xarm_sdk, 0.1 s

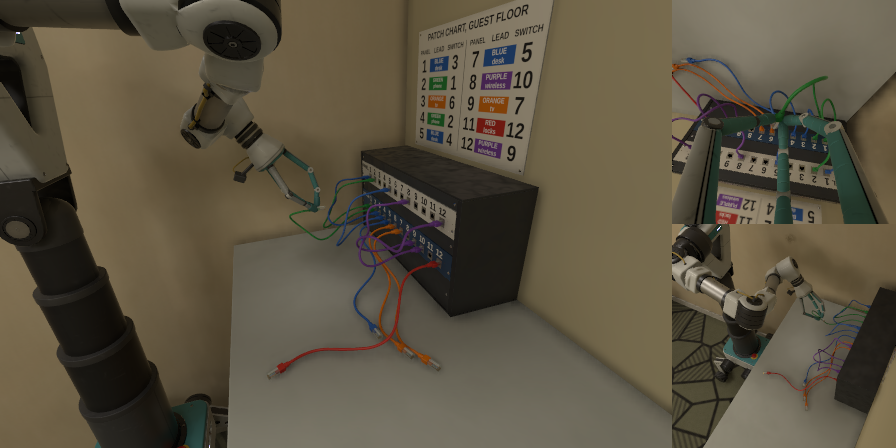R 530 48 997, 59 -8 -80, 34 93 16, 6, tips 0 -20 198, 7 0 201, -1 -1 199. Base. Camera 395 -685 1262, 22 89 -40, 96 -27 -6
arm.set_servo_cartesian([530.1, 48.0, 996.9, 168.7, 35.0, 153.3])
arm.set_gripper_position(29)
arm.move_thumb(0.0, -20.4, 198.0)
arm.move_index(6.7, 0.1, 200.9)
arm.move_middle(-0.6, -0.9, 198.5)
base.move(0.0, 0.0, 0.0)

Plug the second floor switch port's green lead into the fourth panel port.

arm.set_servo_cartesian([508.6, 29.8, 979.1, 168.8, 33.4, 141.6])
arm.set_gripper_position(92)
arm.move_thumb(0.0, -9.3, 195.1)
arm.move_index(-17.0, -9.7, 190.2)
arm.move_middle(16.3, -9.5, 189.7)
base.move(0.1, 0.0, 0.0)
